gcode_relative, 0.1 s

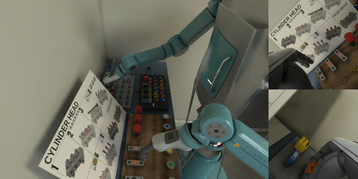R 563 -146 33, 3 0 -100, 100 -2 3, 12, tips 15 29 124, 15 67 125, 6 43 71. L 306 274 147, -3 0 -100, -100 0 3, 96, tips 15 12 123, 21 -106 124, 4 -106 125. Base. Camera 374 547 647, 6 -76 -64, -100 -8 0

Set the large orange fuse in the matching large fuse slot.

T1 G91 G1 X0.0 Y0.0 Z4.5 A0.0 B0.0 C0.0 S0.0
T1 M100 (thumb) 0.1 1.0 0.3
T1 M100 (index) -0.3 -0.9 -0.6
T1 M100 (middle) 0.0 0.0 -1.0
